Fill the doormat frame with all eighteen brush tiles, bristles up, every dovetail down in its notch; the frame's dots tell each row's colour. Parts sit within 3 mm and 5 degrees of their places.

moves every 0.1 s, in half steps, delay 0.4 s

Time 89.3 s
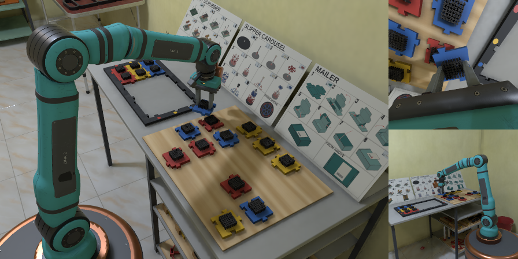C540 R512708533500600499407501537041

R409498640502444500500
R410498641502444500500
R412500640502446502500
R412502639502448502500
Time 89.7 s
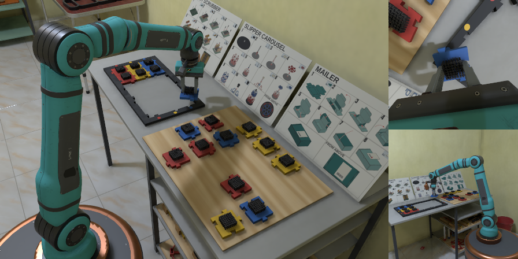C540 R499708554500600499400500509041

R418506630501458502500
R426512617502466501500
R439526595502478501500
R454536573500486500500
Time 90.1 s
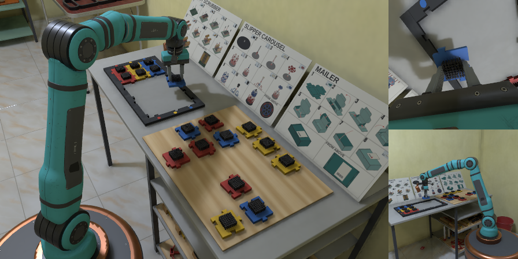C540 R482708581501600500404501472041

R472544542
R489542519
R496528502
hold
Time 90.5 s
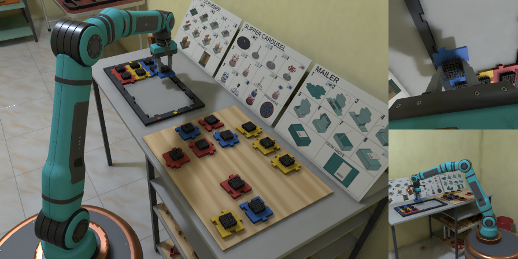C540 R470709600500600500412500453041

hold
hold
hold
hold
